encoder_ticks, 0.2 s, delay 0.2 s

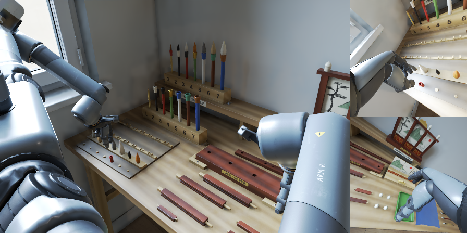R joints 40 93 -31 112 -103 63 -144, 538 -279 263, 0 0 -100, 100 0 0, 96, tips 17 -13 122, 29 106 123, 6 107 125, -18 107 121. L joints 37 117 -68 143 -135 69 -54, 316 393 95, 2 -2 -100, -44 -90 1, 17, tips 17 -30 123, 25 -64 125, 6 -64 125, -13 -41 66. Torso joints 650. Base. Camera 113 -542 711, 41 77 -49, 87 -49 -5
2501,3102,1694,3322,877,2766,412,96,17,-13,122,29,106,123,6,107,125,-18,107,121,2468,3378,1279,3674,513,2832,1430,17,17,-30,123,25,-64,125,6,-64,125,-13,-41,66,650,0,0,2048

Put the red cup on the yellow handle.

2499,3104,1694,3323,878,2764,412,96,17,-13,122,29,106,124,6,107,125,-18,107,121,2445,3332,1266,3678,473,2869,1480,17,17,-30,123,25,-64,125,6,-64,125,-13,-41,66,650,0,0,2048
